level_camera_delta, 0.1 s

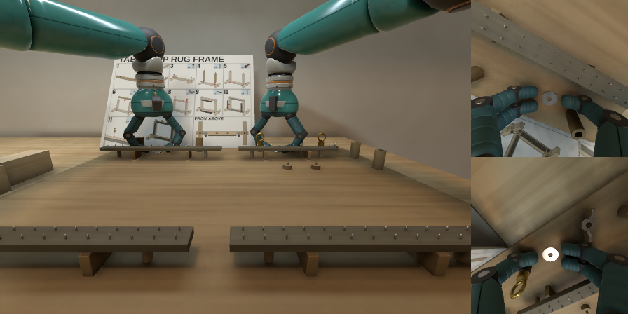R 102 124 502, 0 100 0, 87 0 -50, 30, tips 0 -24 129, 12 23 130, -12 23 130. L -191 123 491, 0 100 0, -91 0 -41, 30, tips 0 24 129, 12 -23 131, -12 -23 131. Base. Head 0 15. Camera 132, 0 26 96, 100 0 0

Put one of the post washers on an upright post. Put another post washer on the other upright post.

R500503500500500500501t500500500i500500500m500500501 L500502500500500500499t500500500i500500500m500500500 B500500500 E500500
